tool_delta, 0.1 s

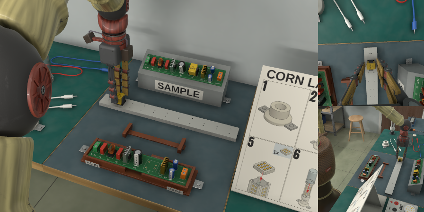R -109 612 817, 0 100 0, 35 0 94, 38. Camera 1520, 1 63 78, 100 -2 0

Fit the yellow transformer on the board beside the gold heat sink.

R500500500500500500487
